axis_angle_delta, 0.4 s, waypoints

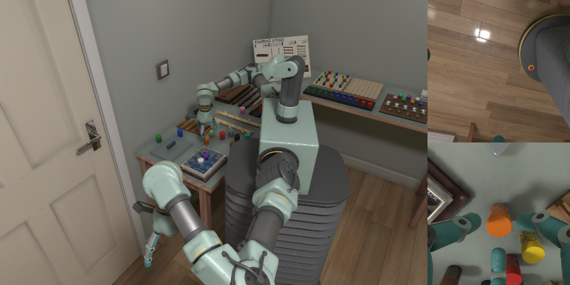R 381 -400 61, 0 0 -100, -13 -99 0, 42, tips 0 -29 146, 25 15 147, -24 14 146. L 306 402 266, 0 0 -100, 35 -94 0, 142, tips 0 82 147, 71 -41 147, -71 -41 147. Base. Camera 107 863 966, 15 -79 -60, -99 -17 -2

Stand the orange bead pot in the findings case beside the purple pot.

right position: 0.0 -0.1 -1.7; gripper: 4.2; thumb: 0.0 -0.1 0.1; index: 0.0 0.0 0.0; middle: 0.0 0.0 0.0
left position: 0.0 0.0 0.0
base: 0.0 0.0 0.0
